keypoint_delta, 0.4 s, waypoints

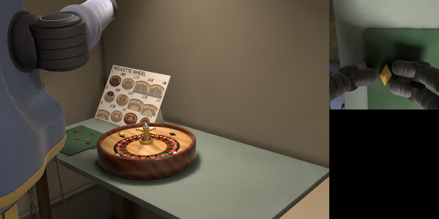R -551 711 1759, 9 99 8, 71 -12 69, 19, tips 0 -22 158, 15 20 160, -15 20 160. Base. Camera 716, -1 31 95, 100 3 0

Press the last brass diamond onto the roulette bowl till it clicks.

R503500500509499510489502491t500507500i500492500m500492500 B500500500
